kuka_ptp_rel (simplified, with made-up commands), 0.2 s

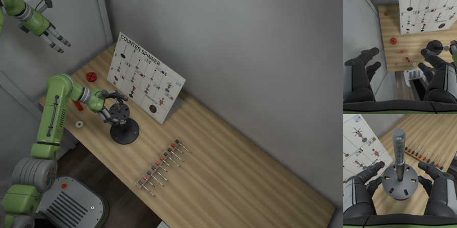R joints -28 -7 67 43 89 119 -52, 574 -151 1066, 38 -66 -65, -87 -50 0, 79, tips 18 -48 147, 18 47 146, -18 49 146, -18 -48 146. L joints 0 13 82 36 128 144 -160, 624 178 1236, 33 -9 -94, -26 -97 0, 91, tips 18 53 147, 18 -54 147, -18 -54 146, -18 54 146. Torso joints 832. Base. Camera 299 -499 1938, 40 17 -90, 54 -84 8

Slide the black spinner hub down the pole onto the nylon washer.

R: PTP_REL {A1 0.04, A2 1.47, A3 -6.31, A4 -0.36, A5 3.03, A6 -5.03, A7 6.68}
R: GRIP(79.3)
L: GRIP(90.9)
